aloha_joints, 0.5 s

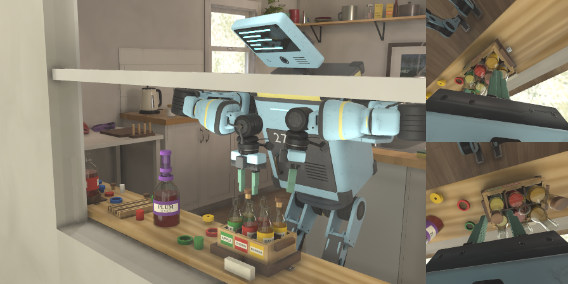R joints 118 12 -100 107 93 -79 95, 388 13 199, -1 1 -100, 1 100 1, 44. L joints 118 49 -95 131 -91 82 -150, 379 169 233, 7 -8 -99, 78 62 0, 0. Torso joints 441. Base. Camera 1446 905 599, -70 -69 -18, -71 71 0
[2.065, 0.863, -1.654, 2.293, -1.584, 1.432, -2.609, 0.00, 2.064, 0.211, -1.745, 1.871, 1.628, -1.385, 1.657, 0.40, 0.441, 0.000, 0.000, 0.000]

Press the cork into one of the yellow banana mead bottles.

[2.074, 0.835, -1.650, 2.277, -1.570, 1.448, -2.599, 0.00, 2.133, 0.257, -1.710, 1.925, 1.698, -1.414, 1.658, 0.40, 0.441, 0.000, 0.000, 0.000]
